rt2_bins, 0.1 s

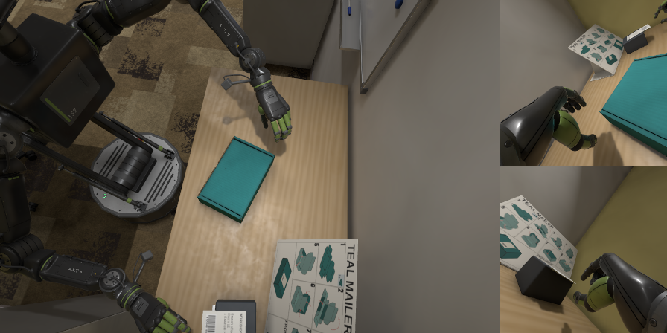R 664 -443 881, 89 -14 -44, 44 -6 90, 14, tips 15 26 124, 15 67 126, 6 44 74, -10 41 66, -21 39 59. L 679 156 933, 27 -21 -94, -75 57 -34, 60, tips 15 -9 124, 21 -84 125, 4 -84 125, -12 -85 121, -27 -83 111. Base. Camera 747 -278 1689, -11 36 -93, 93 38 4

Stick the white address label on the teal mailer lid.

0 128 128 128 128 128 128 216 128 128 128 128 128 128 128 128 128 128 128 128 128 128 128 128 128 128 128 128 128 95 128 128 128 128 128 128 128 128 128 128 128 128 128 128 128 128 128 128
